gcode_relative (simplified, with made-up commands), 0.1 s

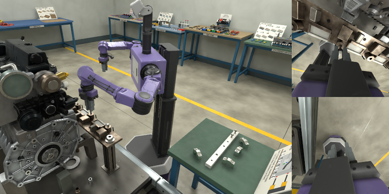R 319 -411 175, 0 0 -100, -50 -86 0, 30. L 450 292 224, 0 0 -100, 73 -69 0, 15. Base. Camera 397 1255 823, -24 -84 -49, -97 25 3

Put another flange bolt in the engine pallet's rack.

T2 G91 G1 X0.0 Y-0.1 Z-5.8 A0.0 B0.0 C0.0 S0.4
